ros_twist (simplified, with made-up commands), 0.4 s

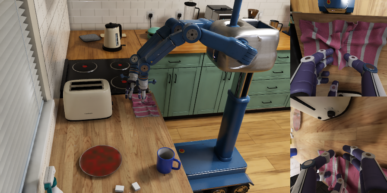R 712 58 50, 27 57 -78, 9 -82 -56, 20, tips 0 -19 146, 12 18 147, -12 18 147. L 633 83 45, 0 -4 -100, 0 100 -4, 25, tips 0 22 145, 12 -21 147, -12 -20 147. Camera 908 1398 931, -18 -82 -54, -98 19 5

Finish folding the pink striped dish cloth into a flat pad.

right_twist: {linear: {x: 0.007, y: -0.004, z: 0.001}, angular: {x: 0.01, y: -0.02, z: -0.01}}
right_gripper: {position: 0.021}
right_thumb: {thumb_x: 0.000, thumb_y: 0.000, thumb_z: 0.000}
right_index: {index_x: 0.000, index_y: 0.000, index_z: 0.000}
right_middle: {middle_x: 0.000, middle_y: 0.000, middle_z: 0.000}
left_twist: {linear: {x: 0.011, y: -0.001, z: -0.060}, angular: {x: 0.02, y: -0.01, z: 0.01}}
left_gripper: {position: 0.025}
left_thumb: {thumb_x: 0.000, thumb_y: 0.000, thumb_z: 0.000}
left_index: {index_x: 0.000, index_y: 0.000, index_z: 0.000}
left_middle: {middle_x: 0.000, middle_y: 0.000, middle_z: 0.000}
